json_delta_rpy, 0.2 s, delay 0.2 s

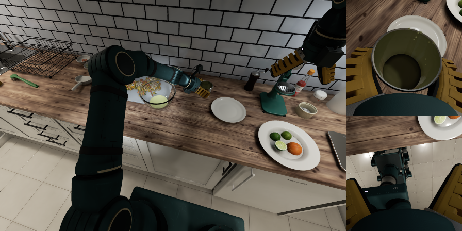R 509 -231 406, 0 0 -100, 0 -100 0, 87. L 703 11 151, 34 -78 -52, -92 -40 -1, 61. Camera 84 20 663, 61 16 -78, 26 -97 0

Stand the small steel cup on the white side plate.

{"left": {"position": {"x": 4.7, "y": -43.0, "z": -16.1}, "rotation": {"roll": -0.5, "pitch": 0.1, "yaw": -0.4}, "grip": 0.59}}
